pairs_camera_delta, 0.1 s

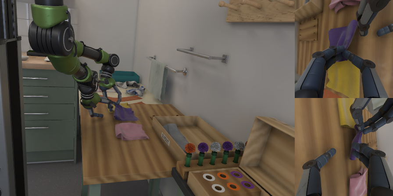R -214 68 1179, 45 50 74, 76 -65 -2, 39, tips 0 -29 146, 12 27 147, -12 28 147. L -168 27 1248, 43 90 -5, -90 42 -9, 0, tips 0 5 142, 12 -7 145, -12 -8 145. Camera 455, 10 -95 -28

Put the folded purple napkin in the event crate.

R: position x=+2 y=-1 z=+1 rotation rx=-0.3 ry=+0.2 rz=-0.6 grip=+1 thumb thumb_x=+0 thumb_y=-1 thumb_z=+0 index index_x=+0 index_y=+0 index_z=+0 middle middle_x=+0 middle_y=+1 middle_z=+0 | L: position x=+0 y=+0 z=+0 rotation rx=+0.0 ry=+0.0 rz=+0.1 thumb thumb_x=+0 thumb_y=-10 thumb_z=-5 index index_x=+0 index_y=+9 index_z=-4 middle middle_x=+0 middle_y=+10 middle_z=-4
